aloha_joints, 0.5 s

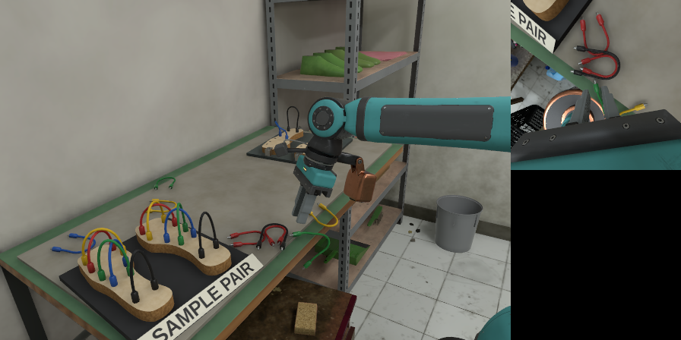R joints 3 -29 124 16 72 125, 415 38 64, 23 25 -94, 75 -67 1, 22. Camera 47 670 490, 56 -73 -39, -81 -58 -6
[0.058, -0.503, 2.172, 0.279, 1.260, 2.182, 0.20]

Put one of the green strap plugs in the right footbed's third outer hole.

[0.059, -0.497, 2.228, 0.288, 1.205, 2.150, 0.20]
